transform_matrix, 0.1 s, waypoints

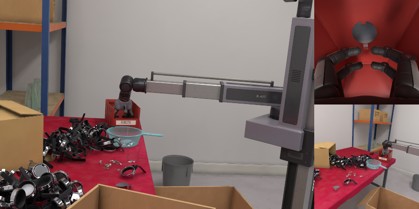R 807 416 26, 36 -25 -90, 57 82 0, 18, tips 18 -17 131, 18 16 131, -18 16 130, -18 -17 130. Camera -774 2070 606, 61 -76 -20, -77 -64 7
matrix: -0.736 0.574 0.358 0.807 0.517 0.819 -0.250 0.416 -0.437 0.002 -0.900 0.026; gripper: 0.018; thumb: 0.018 -0.017 0.131; index: 0.018 0.016 0.131; middle: -0.018 0.016 0.130; ring: -0.018 -0.017 0.130

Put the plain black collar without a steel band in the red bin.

matrix: -0.741 0.565 0.362 0.807 0.508 0.825 -0.248 0.416 -0.439 0.001 -0.899 0.046; thumb: 0.018 -0.018 0.131; index: 0.018 0.016 0.130; ring: -0.018 -0.016 0.130
